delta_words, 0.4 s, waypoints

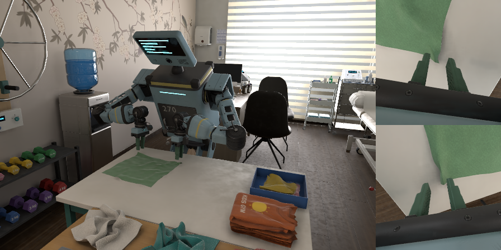R -269 577 1479, -3 100 -9, -48 -9 -87, 30. L -39 579 1357, -4 100 -8, 46 9 88, 30. Base. Camera 1420, 0 28 96, 100 -2 0

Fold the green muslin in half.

R left 42 up 95 near 63 tipaway 4 tipright 3 L left 29 up 95 near 70 tipaway 5 tipright 1
